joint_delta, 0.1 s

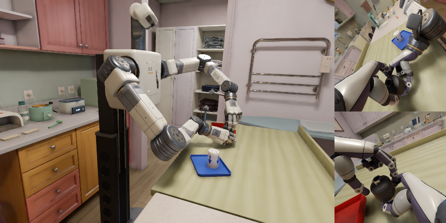R joints 47 12 -91 100 -17 -63 149, 491 175 913, 29 81 -50, 94 -34 0, 48, tips 16 15 124, 25 78 125, 7 79 125, -10 42 56, -22 42 51. L joints 108 55 -128 110 113 -32 -33, 492 178 972, 0 1 -100, -34 94 1, 65, tips 16 -6 125, 24 -87 126, 6 -87 125, -10 -40 66, -21 -39 60. Torso joints 749. Base. Camera 526 -860 1281, -34 91 -23, 93 35 3

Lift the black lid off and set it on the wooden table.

R501499500500500499499485t503545484i497473493m498477493r500499500l501499500 L384490655409611312210499t500500500i500500500m500500500r500500499l500500500 T498 B500500500
